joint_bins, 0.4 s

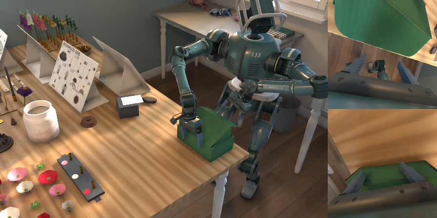R joints 99 8 -116 60 -63 63 -121, 581 -13 68, 6 21 -98, -24 -95 -22, 99. L joints 107 42 -114 137 72 -49 94, 338 49 102, 22 -42 -88, -17 -91 38, 88. Torso joints 297. Base. Camera 1647 609 1109, -66 -49 -57, -60 80 0

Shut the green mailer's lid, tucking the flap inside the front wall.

128 128 128 128 128 128 128 230 131 123 133 102 156 135 93 204 128 128 128 128
